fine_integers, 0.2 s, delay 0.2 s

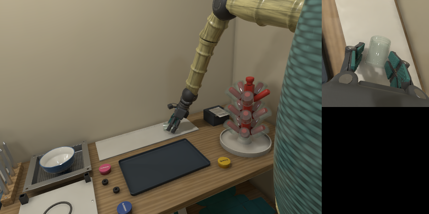R 869 -305 39, 38 32 -87, 64 -77 0, 66. Camera 72 430 673, 70 -58 -42, -67 -74 -9
86920,-30495,3878,-27037,-9841,-7175,6595

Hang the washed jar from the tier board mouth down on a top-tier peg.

86936,-30495,3915,-26995,-9815,-7213,4095
